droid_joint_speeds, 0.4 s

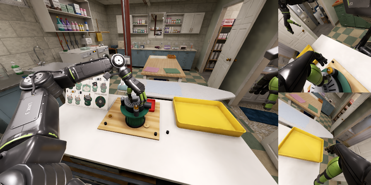R joints 118 44 -93 84 -96 81 -137, 578 -239 1209, -1 0 -100, 100 -4 -1, 96, tips 15 -12 123, 21 106 124, 4 106 125, -13 107 122, -28 104 102. L joints 113 61 -101 95 132 -77 -56, 439 238 1107, 0 1 -100, -2 100 1, 38, tips 15 -21 124, 23 -73 125, 6 -73 125, -10 -40 66, -21 -39 59. Torso joints 435. Base. Camera 102 42 1424, 74 39 -55, 47 -88 0

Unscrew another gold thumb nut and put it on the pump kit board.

[0.00, 0.00, 0.00, 0.00, 0.00, 0.00, 0.00, 0.00, 0.000, 0.000, 0.000, 0.000, 0.000, 0.000, 0.000, 0.000, 0.000, 0.000, 0.000, 0.000, 0.000, 0.000, 0.000, -0.13, 0.04, -0.02, 0.08, -0.07, 0.13, -0.04, 0.85, 0.001, -0.031, 0.000, 0.000, 0.030, 0.000, 0.001, 0.034, 0.000, 0.000, 0.000, 0.000, 0.000, 0.000, 0.000, 0.000, 0.000, 0.000, 0.000]
